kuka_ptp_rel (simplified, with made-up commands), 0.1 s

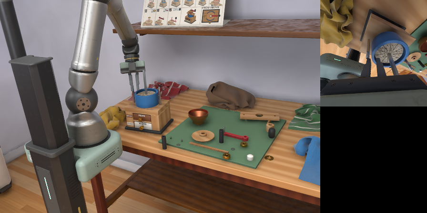R joints 38 15 50 125 -21 67 -10, 359 2 195, -28 -21 -94, 58 -81 1, 14. Torso joints 511. Base. Camera -669 -827 649, 76 52 -39, 53 -84 -8

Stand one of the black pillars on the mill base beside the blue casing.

PTP_REL {A1 2.67, A2 -3.35, A3 -0.80, A4 1.04, A5 2.50, A6 -0.43, A7 -1.53}
